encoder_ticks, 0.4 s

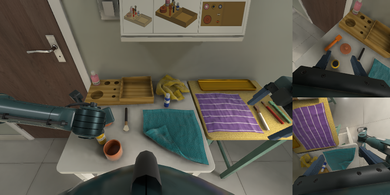R joints 112 90 -106 124 -82 85 -57, 348 -354 206, 9 17 -98, -100 0 -9, 110. L joints 78 42 -101 135 37 -103 120, 396 184 125, 56 28 -78, 45 -89 1, 62. Torso joints 409. Base. Head 0 46. Camera 110 0 538, 70 0 -72, 0 -100 0
3317,3071,839,3453,1119,3013,1401,110,2937,2531,897,3587,2465,872,3416,62,409,0,0,2048,2048,2568

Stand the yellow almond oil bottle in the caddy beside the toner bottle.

3317,3070,839,3454,1119,3013,1402,110,2949,2405,796,3629,2508,767,3655,62,409,0,0,2048,2048,2568
